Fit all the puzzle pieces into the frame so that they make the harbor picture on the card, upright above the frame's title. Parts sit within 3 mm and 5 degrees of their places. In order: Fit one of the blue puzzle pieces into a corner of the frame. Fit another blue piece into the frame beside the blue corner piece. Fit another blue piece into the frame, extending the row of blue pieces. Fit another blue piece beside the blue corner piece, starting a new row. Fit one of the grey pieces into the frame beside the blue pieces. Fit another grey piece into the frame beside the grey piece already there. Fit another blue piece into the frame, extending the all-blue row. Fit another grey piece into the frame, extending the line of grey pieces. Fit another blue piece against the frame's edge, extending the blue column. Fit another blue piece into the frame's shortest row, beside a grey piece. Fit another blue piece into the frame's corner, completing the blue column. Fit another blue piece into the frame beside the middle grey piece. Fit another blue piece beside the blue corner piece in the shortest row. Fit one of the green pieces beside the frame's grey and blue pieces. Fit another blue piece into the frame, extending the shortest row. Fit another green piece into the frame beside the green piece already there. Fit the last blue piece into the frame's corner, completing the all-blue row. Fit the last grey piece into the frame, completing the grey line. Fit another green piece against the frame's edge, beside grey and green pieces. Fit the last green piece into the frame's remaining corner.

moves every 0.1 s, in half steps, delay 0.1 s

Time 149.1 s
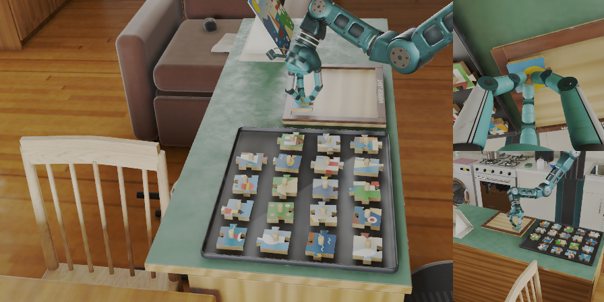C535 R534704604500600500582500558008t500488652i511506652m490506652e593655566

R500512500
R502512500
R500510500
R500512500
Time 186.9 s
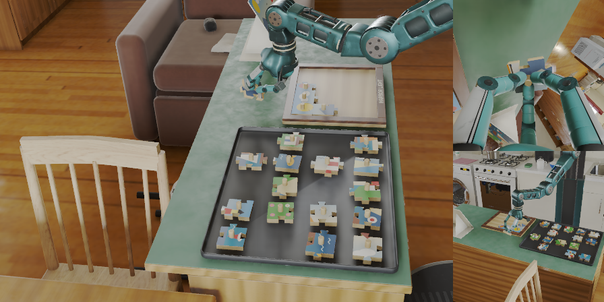C535 R504695611449579533424440527007t500488652i510506651m490506651e576645561

R597504526522426437500
R613506518510430437500
R622510512497432441500
R625514506487436445500
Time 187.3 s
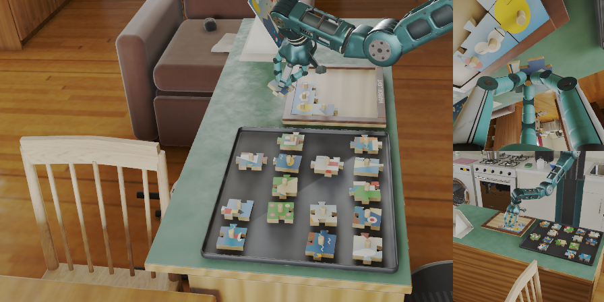C535 R525696616472594521406479472007t500488652i510506651m490506651e578646561

R615516502481444454500
R595516501479456464500
R563518500485470477500
R533520497492484489500
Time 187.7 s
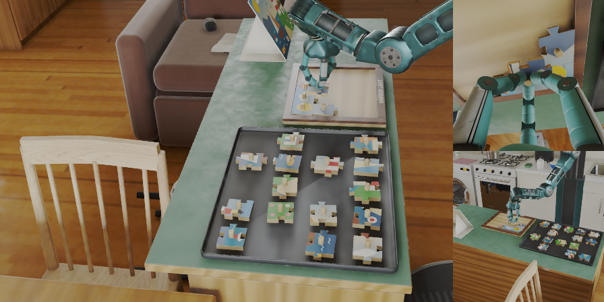C535 R548700616497600502420499440007t500488652i510506651m490506651e585652562

R512520498
R502518498i491494495m508495496
R500510500500500500500
hold
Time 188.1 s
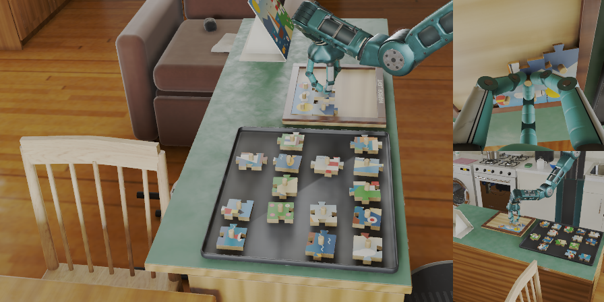C535 R551704616500600500422500437007t500488652i510506651m490506651e587654562

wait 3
R500502500
R500506500
R500510500
R500510500
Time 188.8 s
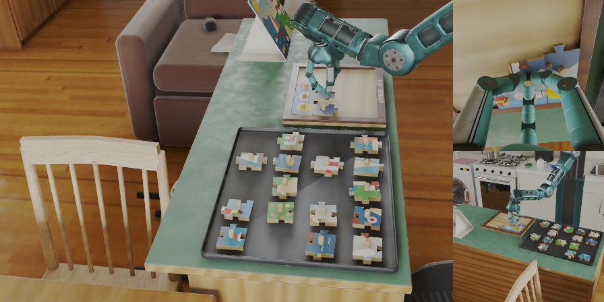C535 R551704616500600500423500437007t500488652i510506651m490506651e587654562

R500510498
R500512498
R498512500
R498512500
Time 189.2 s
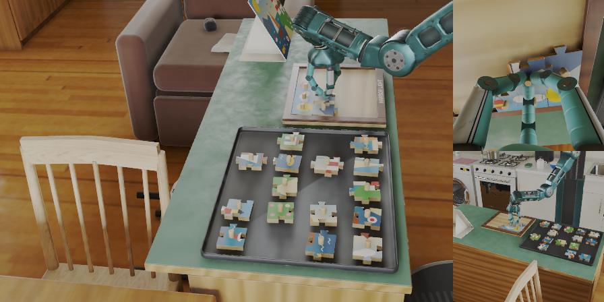C535 R551707616500600500423500437007t500488652i510506651m490506652e588654562

R500508500
R500506500
R500502500
hold
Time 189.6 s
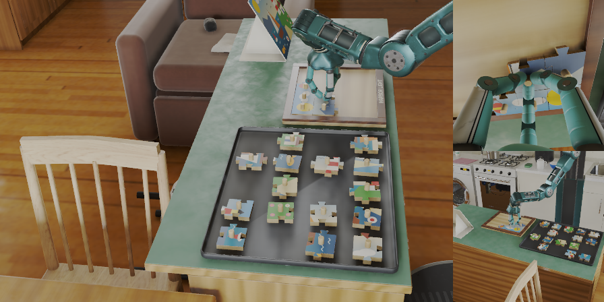C535 R551709616500600500423500437007t500488652i510506651m490506651e588654562

hold
Rt500505498i494496497m506496497
R500500500t500501499i499499499m501499499
Rt500499500i501500500m499500500
Rt500499500i501501500m499501500
R500500500t500498500i502501500m498501500
Rt500497500i502501500m498501500
Rt500495500i504502500m496502500
Ri504502500m496502500
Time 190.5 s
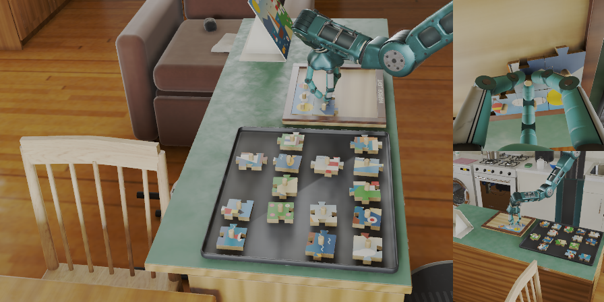C535 R551709616500600500423500437013t500485652i513507652m488507652e588654562

hold
Ri502501501m497501501
hold
R500498500
hold
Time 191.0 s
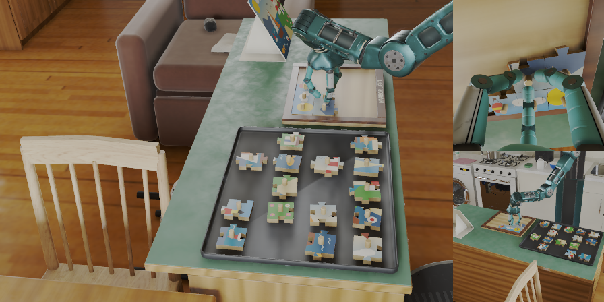C535 R551709616500600500423500437022t500481652i517510652m483510652e588654562

R500496500
R500492500
R500486500
R498478498
